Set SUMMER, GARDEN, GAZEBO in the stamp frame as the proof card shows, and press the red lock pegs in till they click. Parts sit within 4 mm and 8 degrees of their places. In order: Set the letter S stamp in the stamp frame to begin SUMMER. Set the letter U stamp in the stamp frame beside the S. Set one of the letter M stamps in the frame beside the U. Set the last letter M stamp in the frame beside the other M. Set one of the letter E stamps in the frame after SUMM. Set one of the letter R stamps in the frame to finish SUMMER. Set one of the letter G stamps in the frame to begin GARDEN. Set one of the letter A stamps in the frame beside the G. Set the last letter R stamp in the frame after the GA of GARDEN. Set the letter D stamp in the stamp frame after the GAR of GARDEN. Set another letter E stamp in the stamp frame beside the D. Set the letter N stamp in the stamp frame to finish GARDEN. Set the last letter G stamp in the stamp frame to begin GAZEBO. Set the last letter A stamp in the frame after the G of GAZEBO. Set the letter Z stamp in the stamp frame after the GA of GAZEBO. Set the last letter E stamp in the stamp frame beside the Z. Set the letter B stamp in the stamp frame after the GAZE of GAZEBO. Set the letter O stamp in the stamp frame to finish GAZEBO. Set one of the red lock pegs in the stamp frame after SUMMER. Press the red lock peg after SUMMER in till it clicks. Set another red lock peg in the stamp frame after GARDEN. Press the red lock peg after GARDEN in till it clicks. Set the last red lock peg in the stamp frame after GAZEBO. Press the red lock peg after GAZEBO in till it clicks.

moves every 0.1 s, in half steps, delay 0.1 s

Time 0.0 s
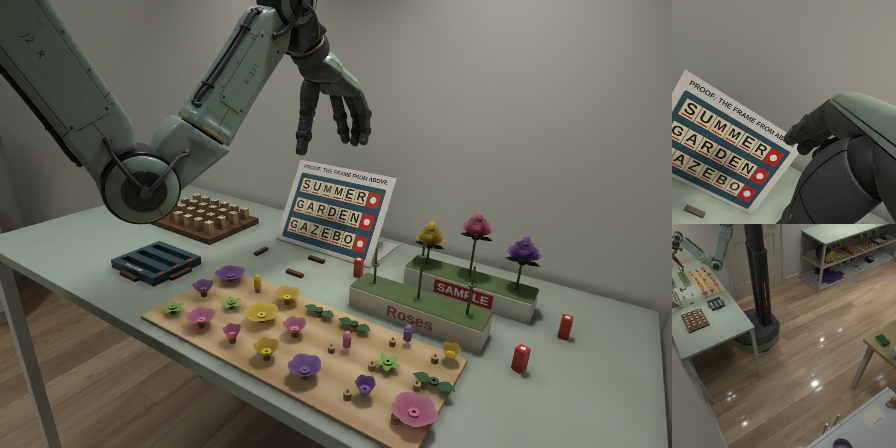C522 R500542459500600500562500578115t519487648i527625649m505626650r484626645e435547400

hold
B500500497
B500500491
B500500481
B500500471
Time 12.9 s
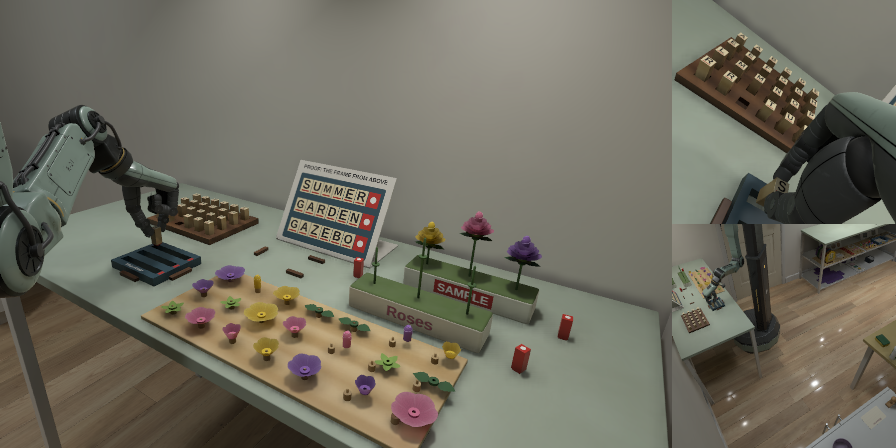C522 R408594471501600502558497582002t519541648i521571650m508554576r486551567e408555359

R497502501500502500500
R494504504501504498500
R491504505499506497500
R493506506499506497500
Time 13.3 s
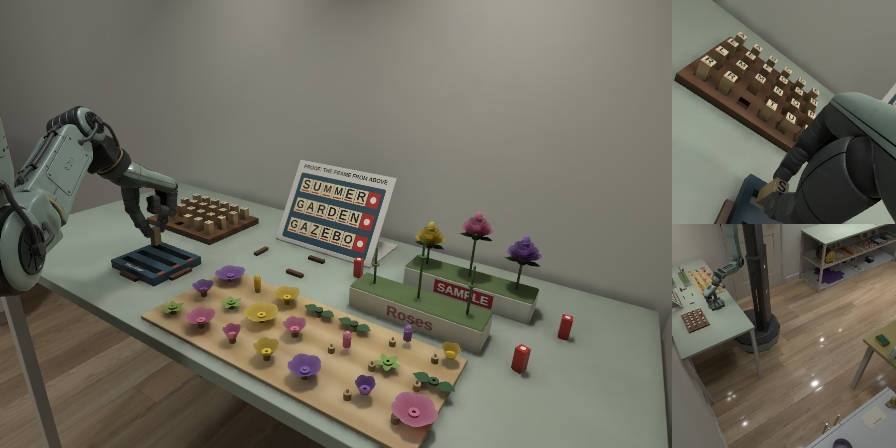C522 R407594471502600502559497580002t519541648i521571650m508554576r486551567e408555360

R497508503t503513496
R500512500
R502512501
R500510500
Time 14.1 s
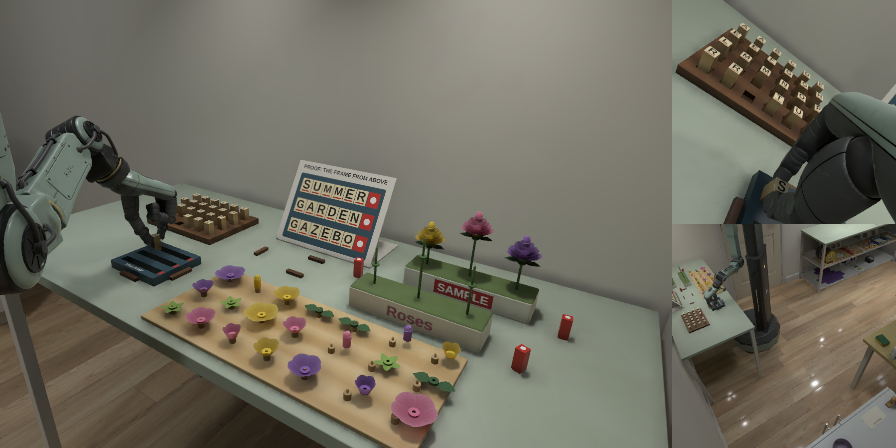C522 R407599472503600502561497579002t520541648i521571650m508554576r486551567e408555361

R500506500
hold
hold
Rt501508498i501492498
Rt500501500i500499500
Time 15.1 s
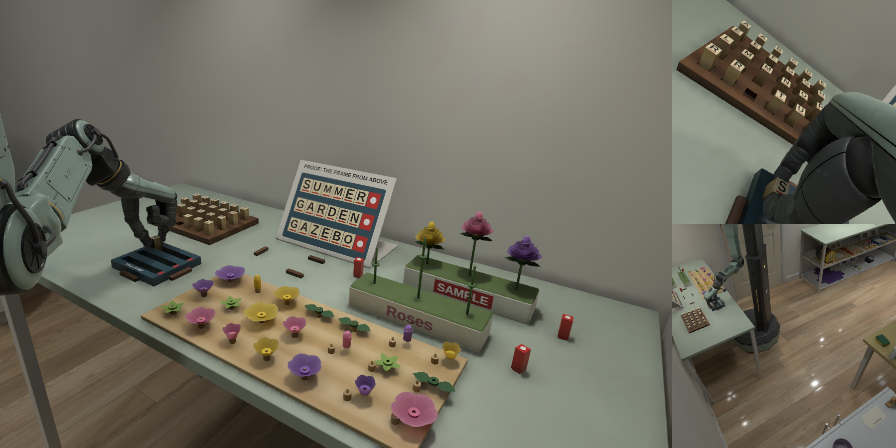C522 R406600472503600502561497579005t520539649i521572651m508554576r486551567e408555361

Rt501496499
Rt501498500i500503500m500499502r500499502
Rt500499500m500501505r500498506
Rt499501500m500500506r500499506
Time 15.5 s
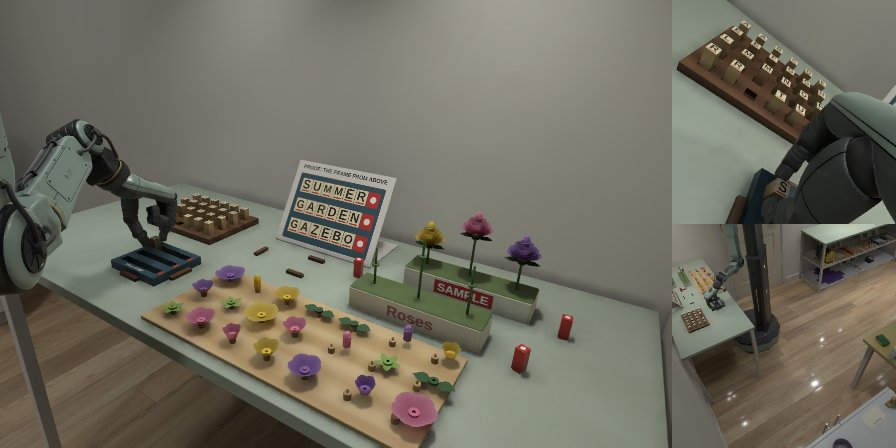C522 R406600472503600502561497579010t520536648i521575651m508554576r486551568e408555361

R500498500m500497507r500499507
Rm500498507r500499506
R500496500m500500506r500499505
R500494500m500500503
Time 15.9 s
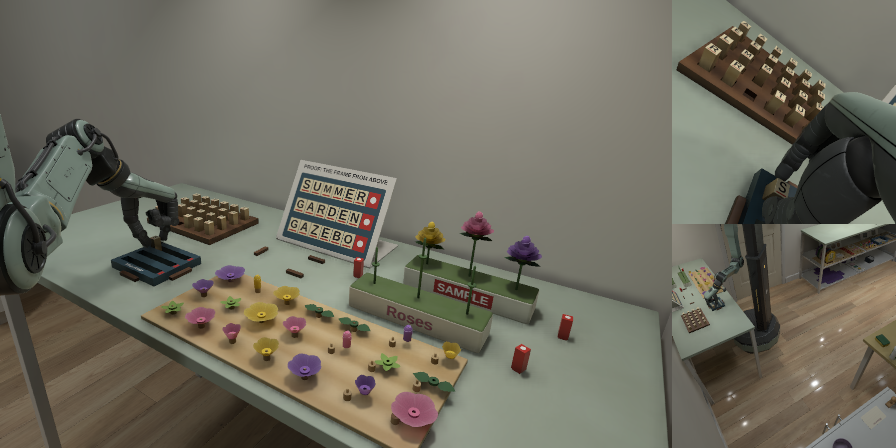C522 R406600472503600502561497579008t519536648i521576651m508552585r487549577e408555361

R499488502m499500502
R499480502
R500474500m500500501
R503468503
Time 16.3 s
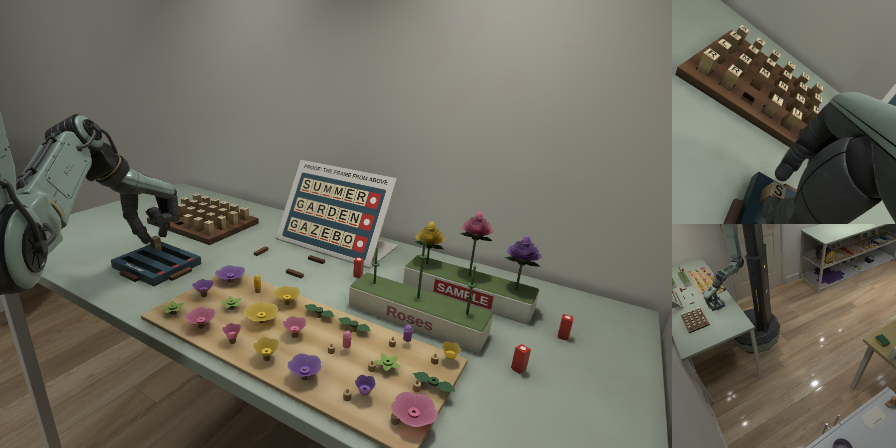C522 R406597472503600502561497579009t519536648i521576651m508552589r487548579e408556361

R512462517501498503500
R523466535
R537476554502500501500
R546484568503500499500
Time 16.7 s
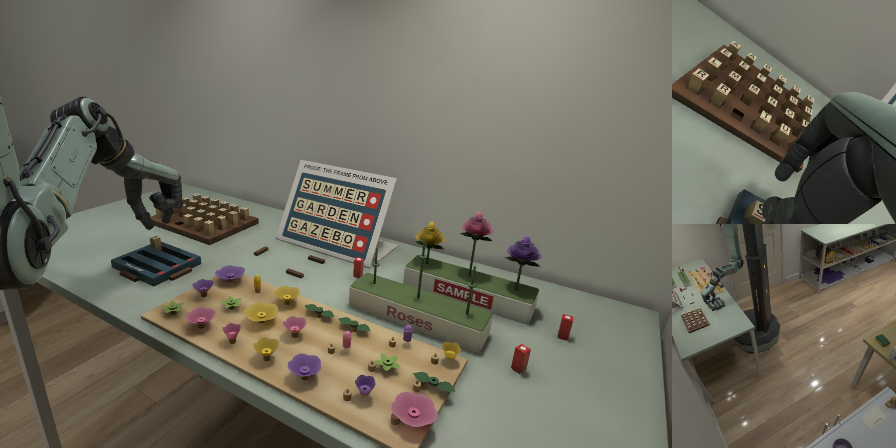C522 R410589478502600503560497580009t519536648i521576651m508552589r487548579e406556369

R550494569
R546502563
R539510553501498498500
R530516540500496500500
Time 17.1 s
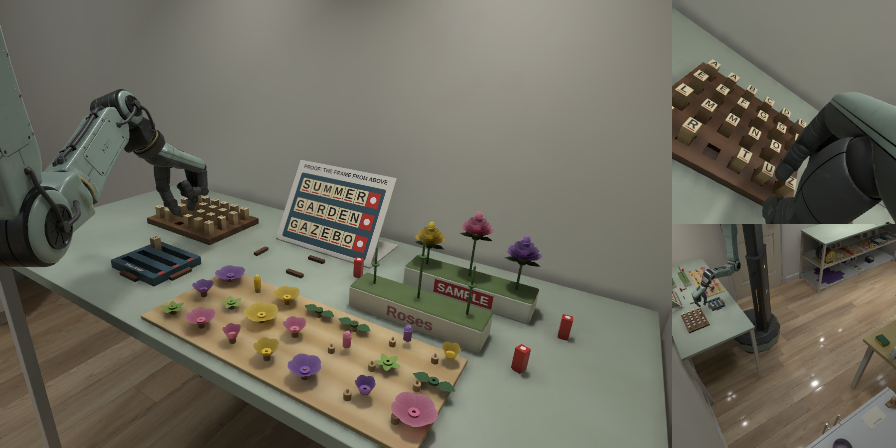C522 R419588491502600503560496580009t519537648i521576651m508552589r487548579e406555379

R517520525499496502500
R510520511
R505510504500498500500
hold
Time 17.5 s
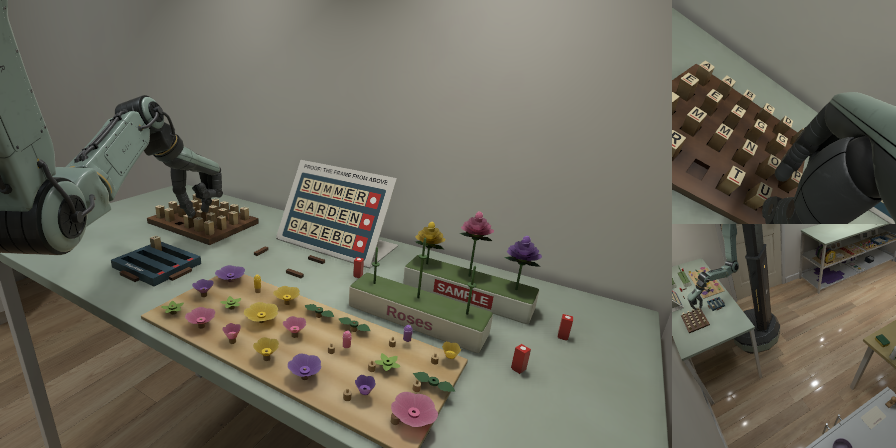C522 R424593497501600502558498581009t519537648i521576651m508552589r487548579e407554385

hold
hold
R497508503
R494518504
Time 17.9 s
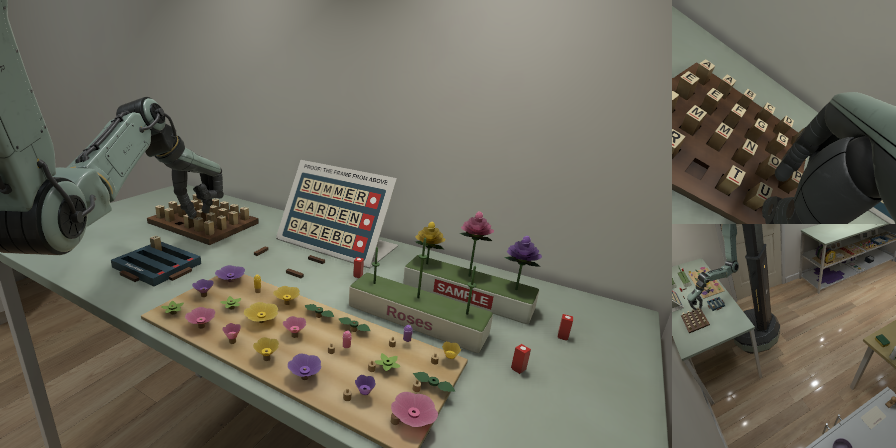C522 R424593497501600502558498582009t519537648i521576651m508552589r487548579e407554385

R494522504500498500500
R495522502
R497518501
R499512502
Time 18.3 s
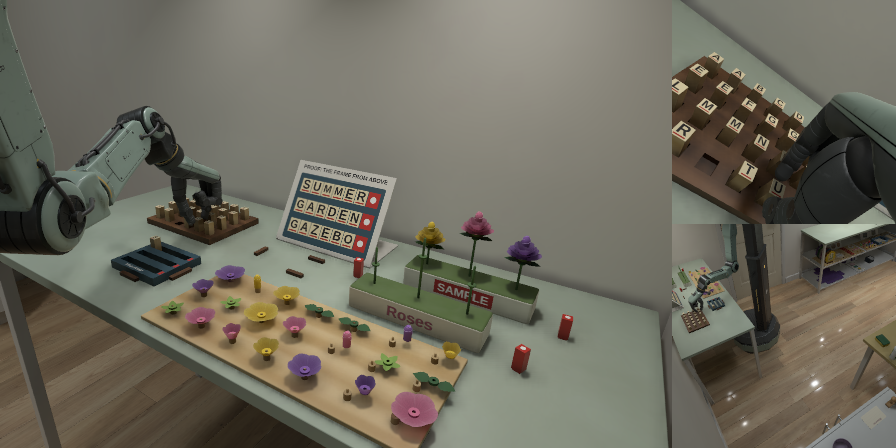C522 R423598498501600502557498582009t519537648i521576651m508552589r487548579e407554384

R500506500
hold
hold
hold
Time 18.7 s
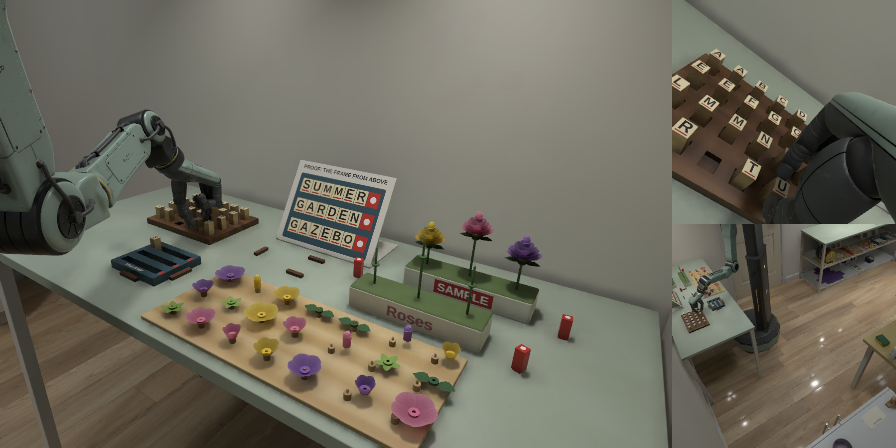C522 R423599498501600502557498582009t519537648i521576651m508552589r487548579e407554384

Ri500497500
Rt500503501i500493500
hold
Rt500504500i501495499
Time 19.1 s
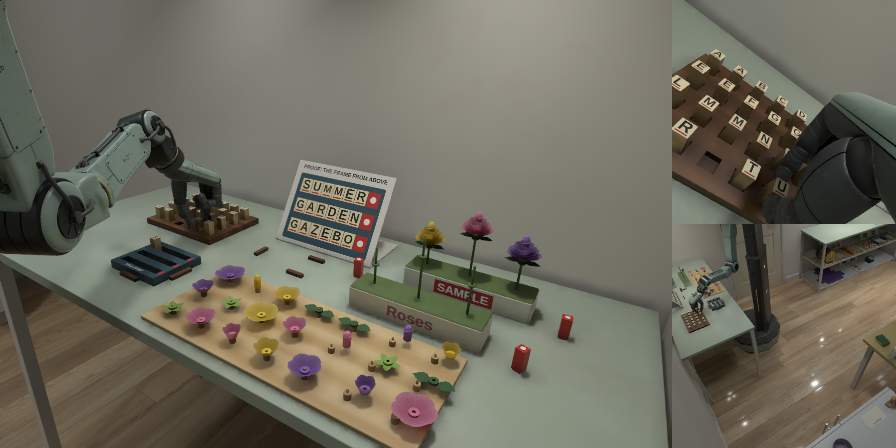C522 R423599498501600502557498582005t519538649i521572651m508552589r487548579e407554384

Ri500496499
Rt501508497i502491497m500500499r500500499
Rt501513496i502486496m500500496r500500496
Rt502515495i503484494
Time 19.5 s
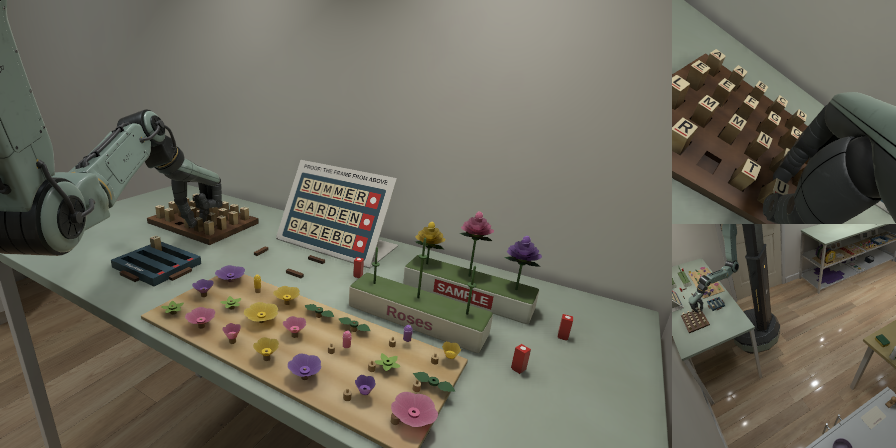C522 R423599498501600502557498582003t519539649i522570650m508552589r487549579e407554384

Rm500500496r500500496
R498496499m500500496r500500497
R498490499i502485495m500500496r500500497
R500482500m500500496r500501497
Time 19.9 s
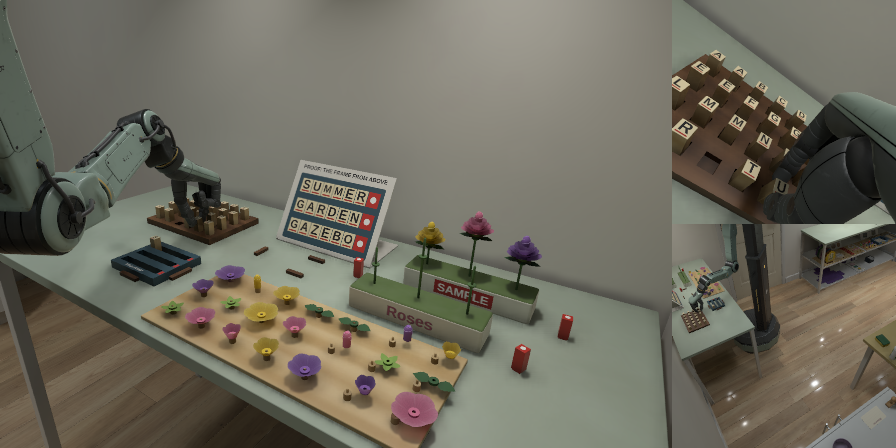C522 R423598498501600502557498582002t520540648i522569650m508552583r487549573e407554384

R500474500
R500466500m500500496r500501497
R500462500
R500468500m500501497r500501497
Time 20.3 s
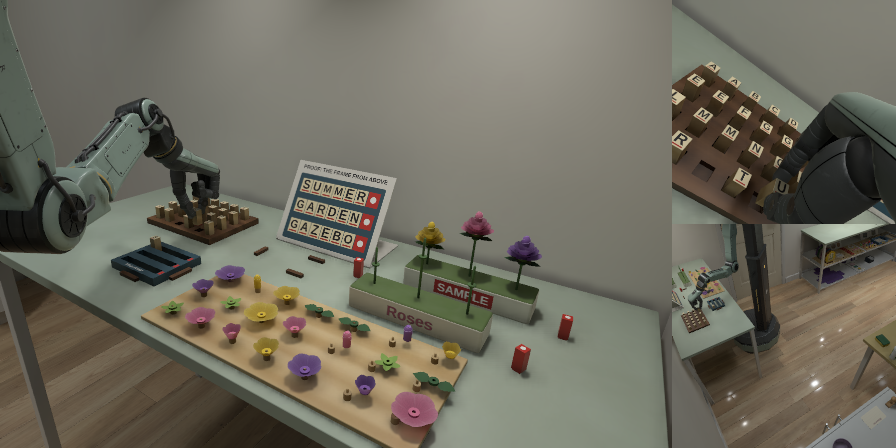C522 R423591498501600502557498582002t520540648i521569650m508552578r486550570e407554386

R501478498
R500488500
R500496500
hold
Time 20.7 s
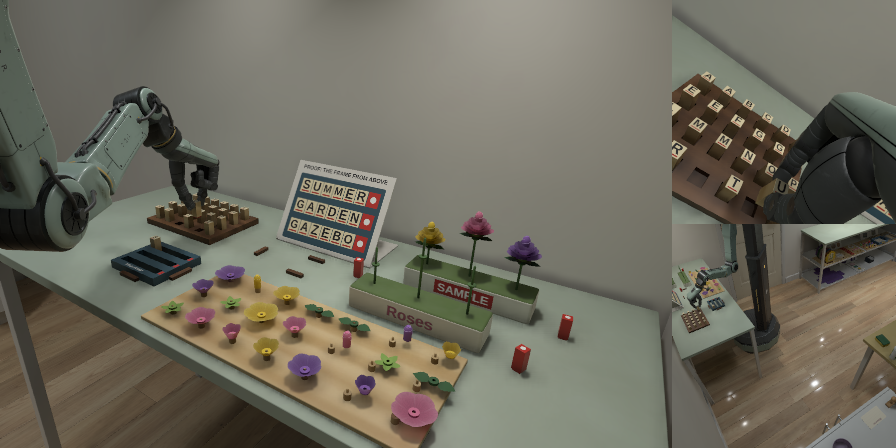C522 R423588498501600502557498582002t520540648i521569650m508553576r486551568e407554386

hold
R498486486503502499500
R493476468505504498500
R487482443503504497500
R482496424500502496500
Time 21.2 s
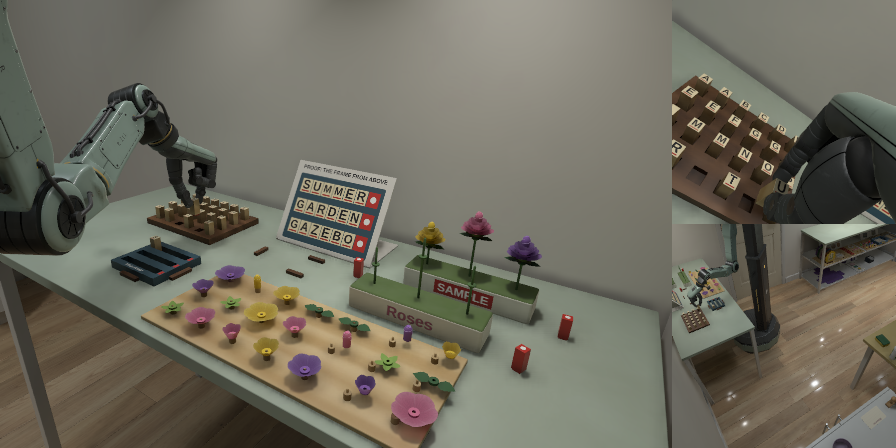C522 R422585495502600504558496581002t520540648i521569650m508553576r486551568e407554383

R479512413497502497500
R475524411495500497500
R473530426
R471534445497498503500
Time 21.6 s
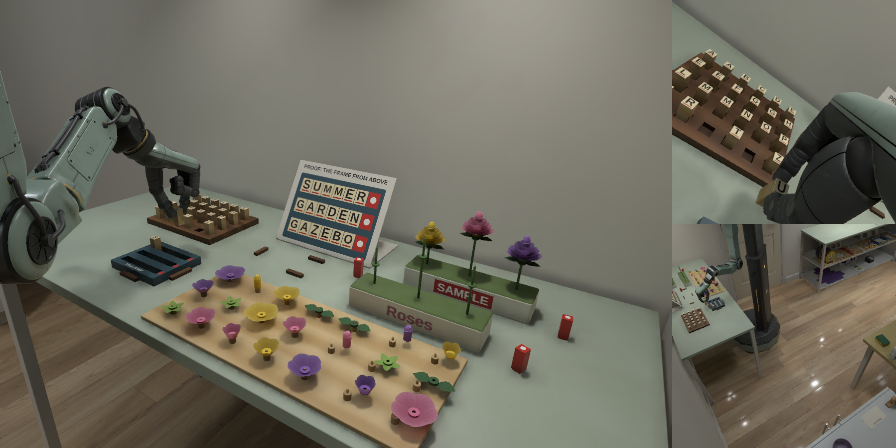C522 R417587475505600503559495581002t520540648i521569650m508553576r486551568e407556362

R474534470497498505500
R479528488499498506500
R488516497
hold
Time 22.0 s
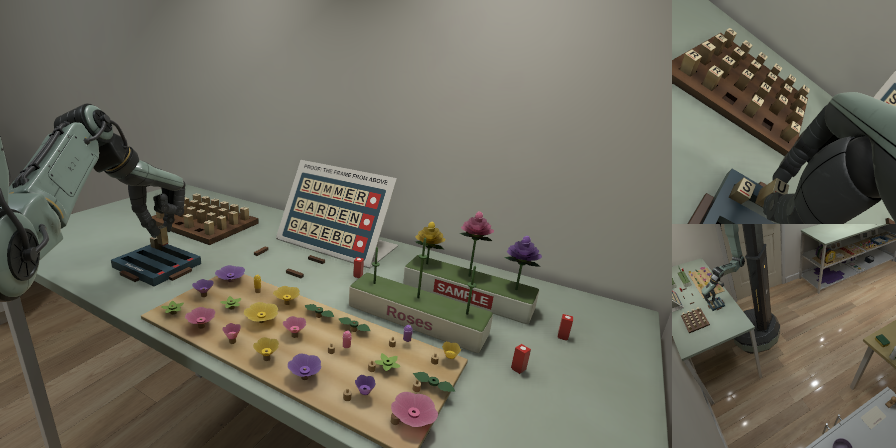C522 R412593469502600502558497581002t520540648i521569650m508553576r486551568e408555357

hold
hold
R499500502
R497504505501504503500
R495506506500506504500
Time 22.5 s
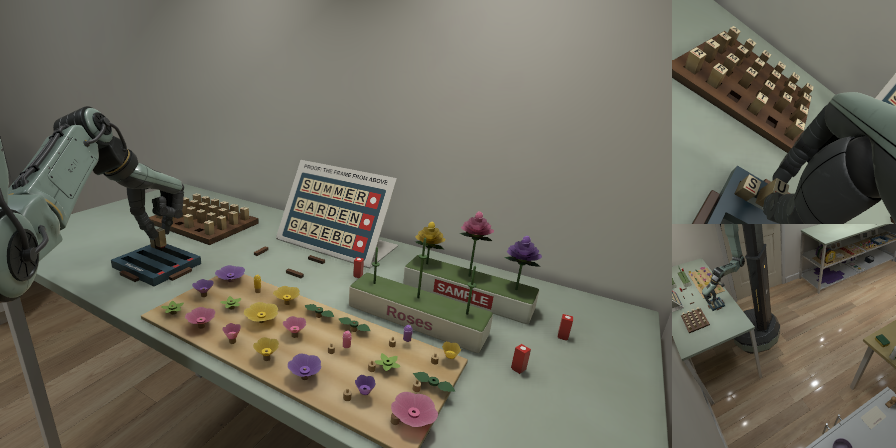C522 R411594469501600502558498581002t520540648i521569650m508553576r486551568e408555357

R496506505500502504500
R498508504
R499512502
R500512500
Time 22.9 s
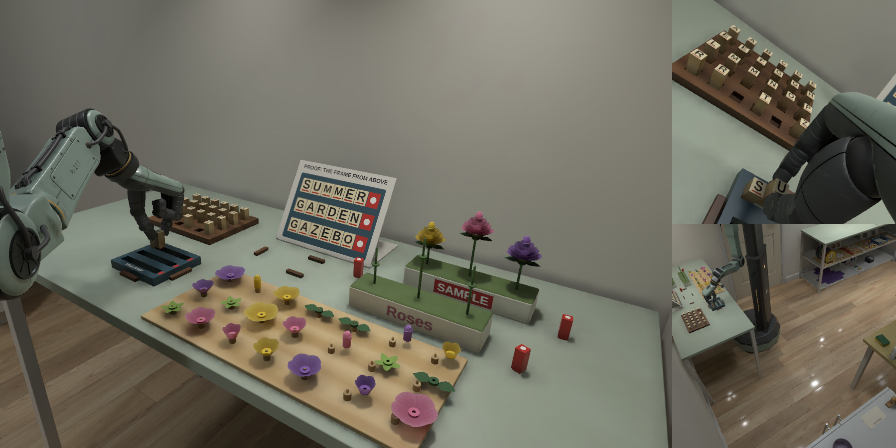C522 R410596470499600502560499580002t520540648i521569650m508553576r486551568e408555358

R500510500
R500510500
R498512499
R498512499
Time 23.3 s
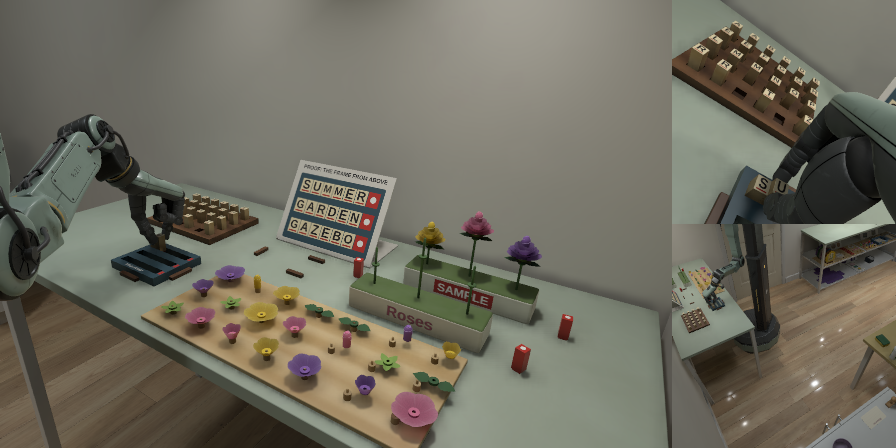C522 R410598470499600502560499580002t520540648i521569650m508553576r486551568e408555358

R500510500
R500506500
hold
hold
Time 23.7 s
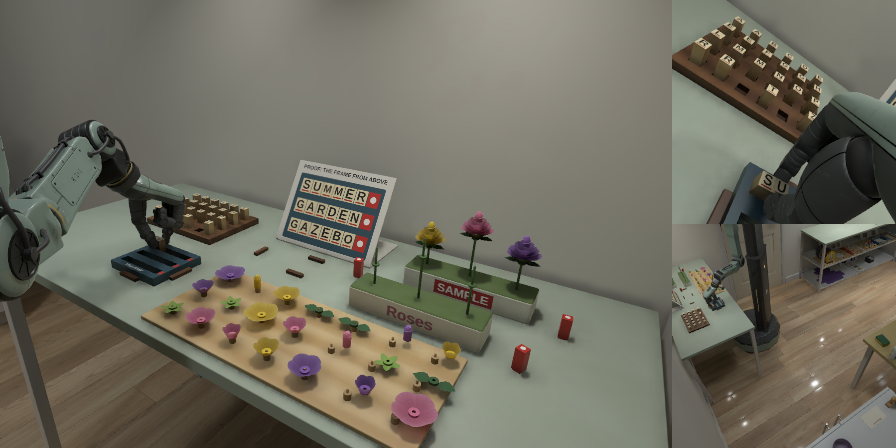C522 R410600470499600502560499580002t519540648i521569650m508553576r486551568e408555357

Rt501508498i501492497r500501500
Rt500501500i500499500r500501500
Rt500499500i500501500r500499500
Rr500499500
Rt500499500i500501500
hold
Rt500496500i499504500
hold
Rt500498500i499504500m500500502r500499502
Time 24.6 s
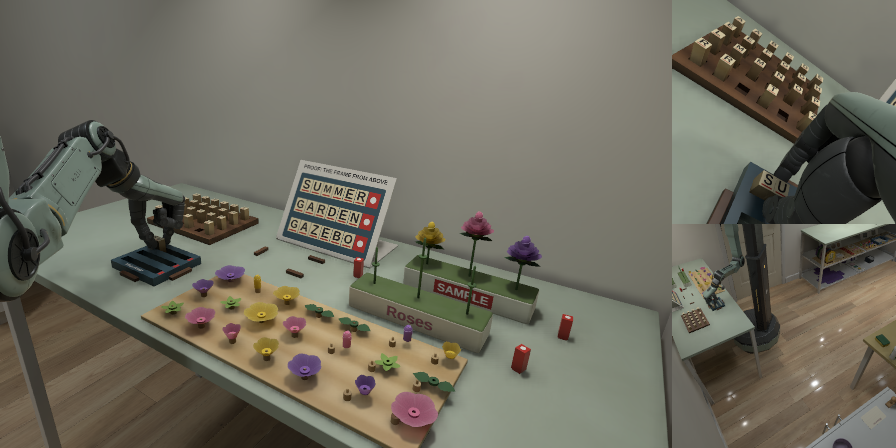C522 R410600470499600502560499580007t519536649i521572651m508553576r486550568e408555357

Rr500499506
Rt501502500m500499508r500498507
R500498500m500499505r500499507
Rr500500506
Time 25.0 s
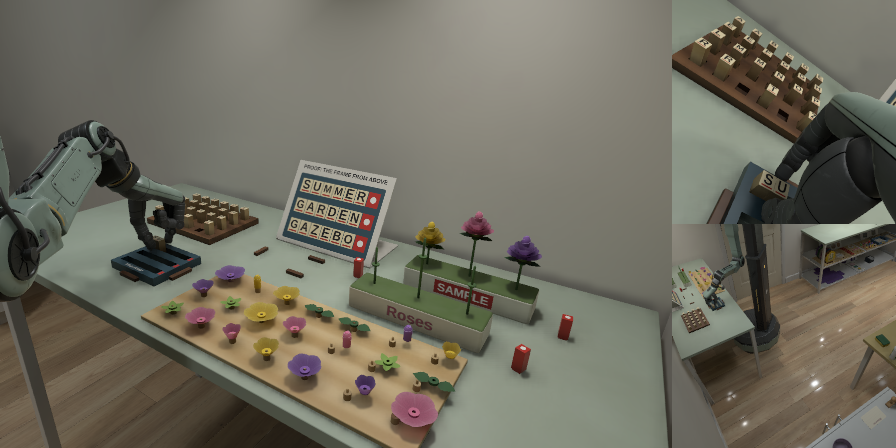C522 R410600470499600502560499580011t519535649i521576651m508553580r487549573e408555357

R500496500m500500503r500500504
R500492500
R500488500r500500501
R500482500m499500503
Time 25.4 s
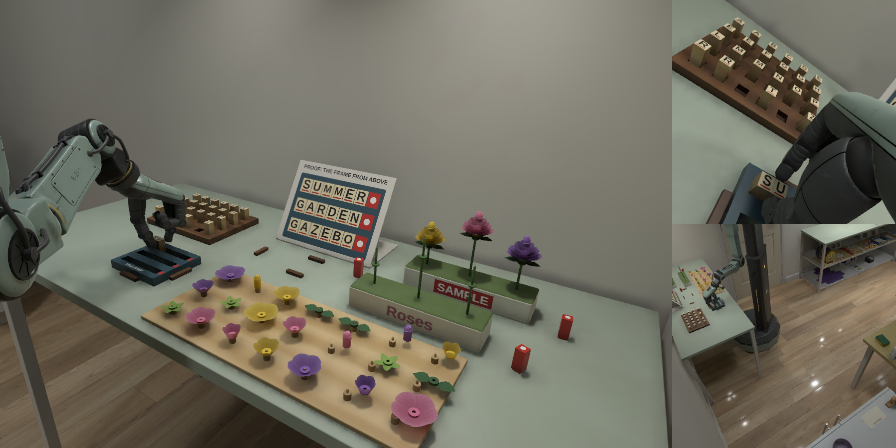C522 R410599470499600502560499580009t520536649i521576651m508552585r487548579e408555357

R500474500
R500468509m500500503
R503466528500502500500
R505468551501502498500
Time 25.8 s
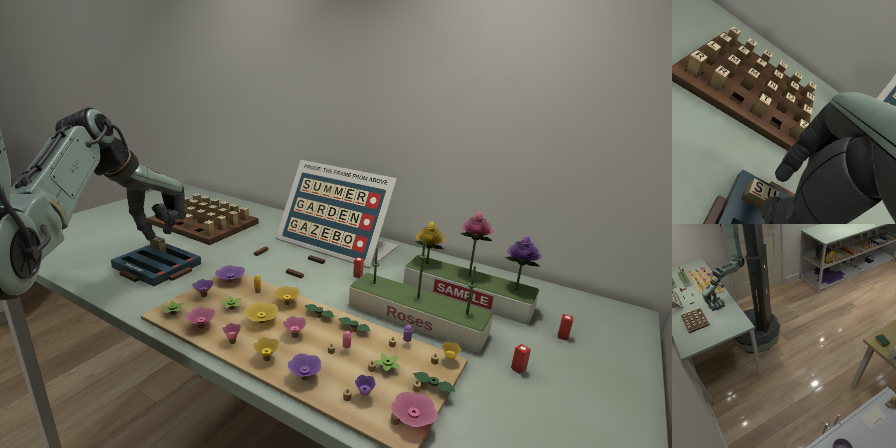C522 R410593471499600503560499580009t520536649i521576651m508552589r487548579e407556361

R508476574
R508484592503500499500
R508490603503498497500
R508494601
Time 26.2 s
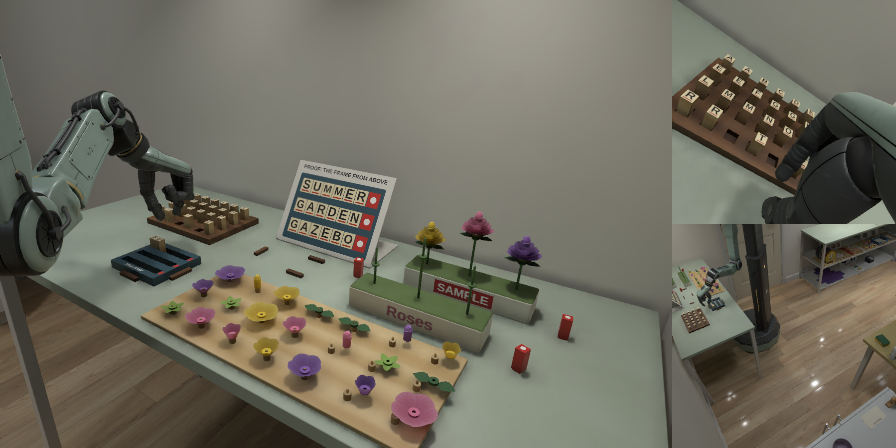C522 R412589486499600503560498580009t520536649i521576651m508552589r487548579e406555375

R509498595
R509504581503498499500
R506512567
R505518551501498498500
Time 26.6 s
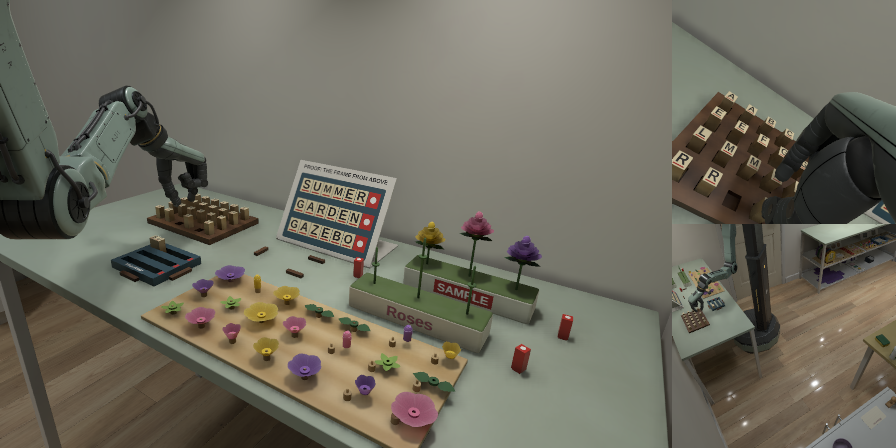C522 R414589509501600504559496581009t520536649i521576651m508552589r487549579e404551397

R502520534498498499500
R501518518498498499500
R501510507
R500502500500500500500
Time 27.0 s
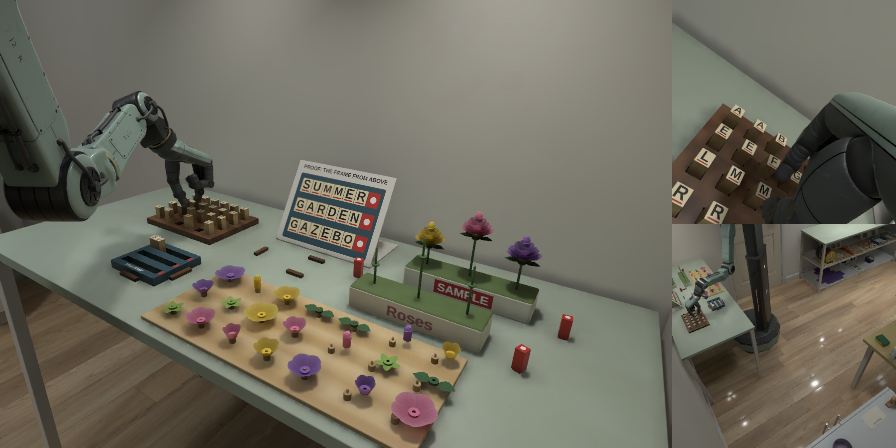C522 R414592515501600502558497581009t520536649i521576651m508552589r487549579e404549402

R501500498
hold
hold
R497508501
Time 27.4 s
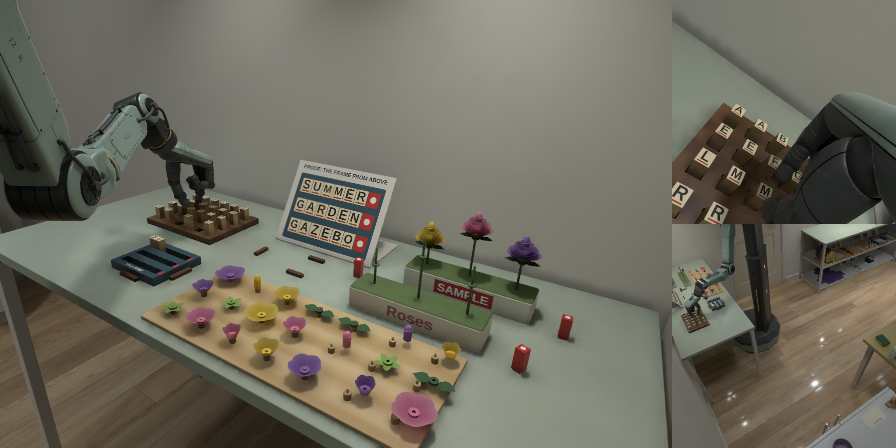C522 R414593515501600502558497581009t520536649i521576651m508552589r487548579e404549402

R494516504
R494520504
R497522503
R497520501
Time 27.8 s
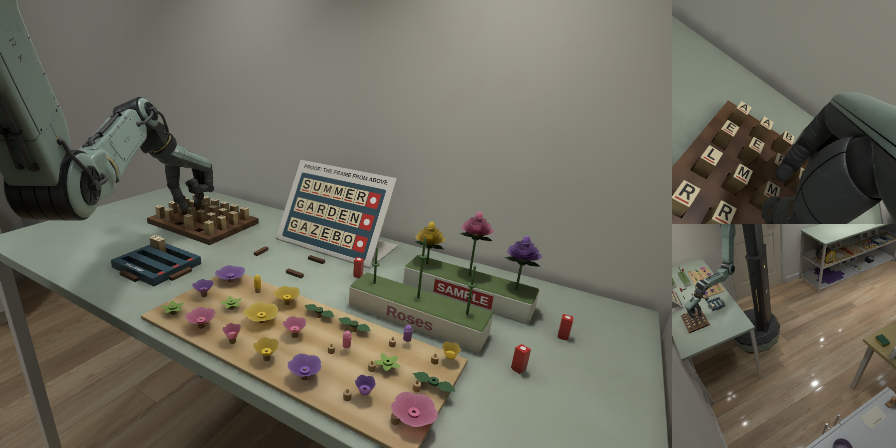C522 R413596516501600502558497581009t520536649i521576651m508552589r487548579e404549402

R499514502
R500506500
hold
hold
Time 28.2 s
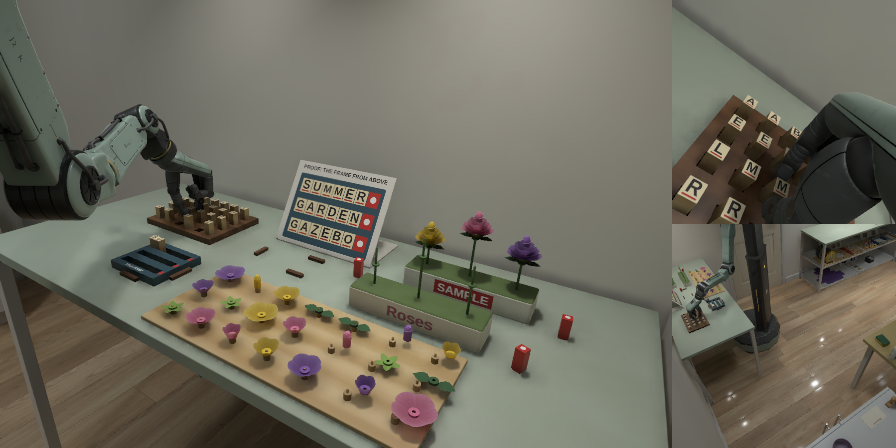C522 R413599516501600502558497581009t520536649i521576651m508552589r487548579e404549402

Rt500501500i501496499
Rt500504500i501493499
Rt500504500i501494500
Rt499504500i500496500
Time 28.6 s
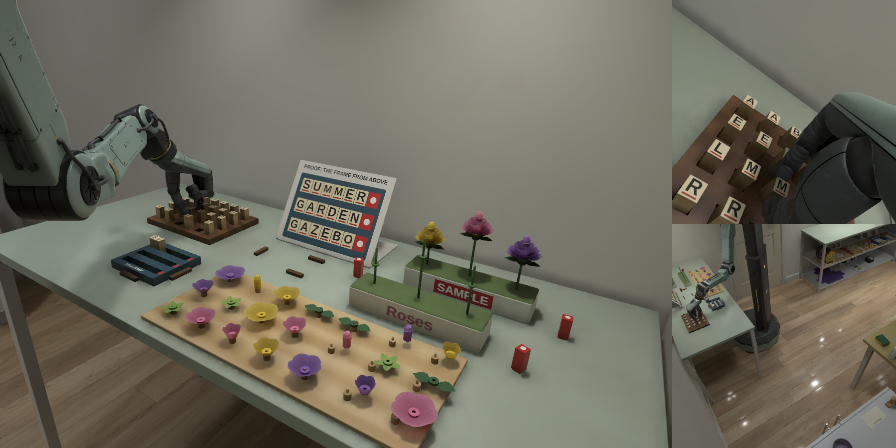C522 R413599516501600502558497581006t520537649i521572650m508552589r487548579e404549402

Rt500502499i500498499
Rt501508498i501492497m500500498r500500498
Rt501513496i502487495m500500496r500500496
Rt501514496
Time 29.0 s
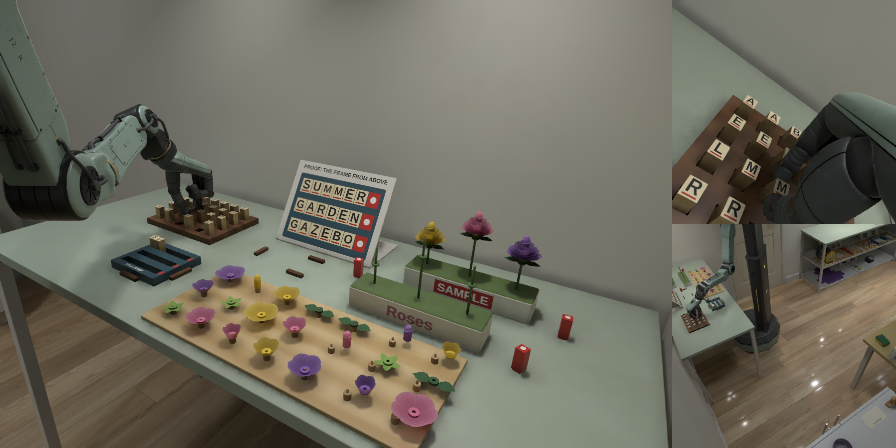C522 R413599516501600502558497581003t519539648i521570650m508552589r487549579e404549402

R500498500i502487496m500500496r500500497
R500494500t502514496m500500496r500500497
R500488500m500500496r500500497
R500482500m500500496r500501497
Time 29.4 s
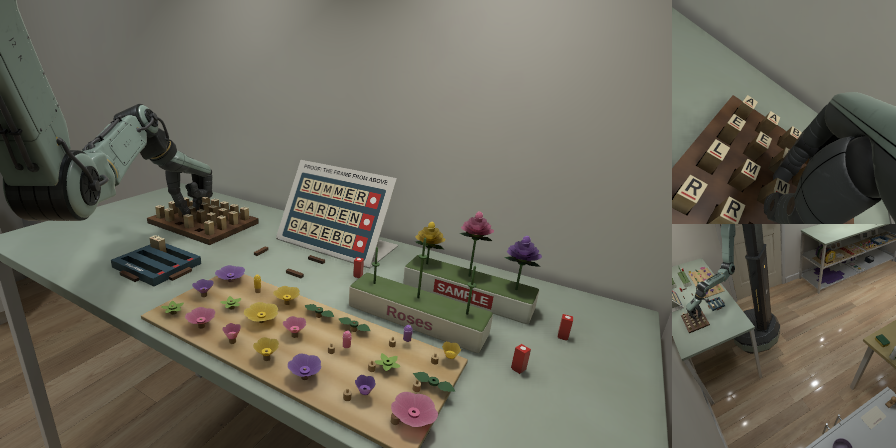C522 R413598516501600502558497581002t519540648i521570650m508552583r487549574e404549402

R500474500m500500496r500501497
R500466500
R500462500m500501497r500501497
R500468500
